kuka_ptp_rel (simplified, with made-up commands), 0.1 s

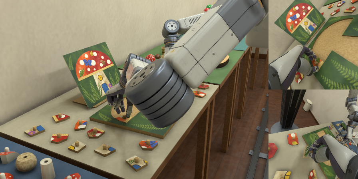R joints 55 42 -76 91 102 -74 -87, 441 -144 67, 0 0 -100, -58 82 0, 5, tips 15 35 124, 23 55 125, 6 56 126, -10 41 61, -21 40 55. L joints 27 53 -58 113 27 -52 42, 479 192 44, 0 -3 -100, -94 34 -1, 28, tips 15 -26 124, 24 -68 125, 6 -70 125, -10 -41 62, -22 -40 56. Torso joints 778. Base. Camera -39 885 483, 52 -76 -38, -83 -56 -2

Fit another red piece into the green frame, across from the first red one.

R: PTP_REL {A1 -1.21, A2 0.98, A3 -0.21, A4 4.02, A5 -4.59, A6 5.99, A7 11.21}
R: GRIP(0.0)
L: PTP_REL {A1 2.67, A2 0.23, A3 -0.50, A4 -2.49, A5 4.66, A6 1.37, A7 -4.67}
L: GRIP(33.3)
L: SET_ring({ring_x 0.0, ring_y -0.2, ring_z 1.1})
SET_torso({t1 1.1})
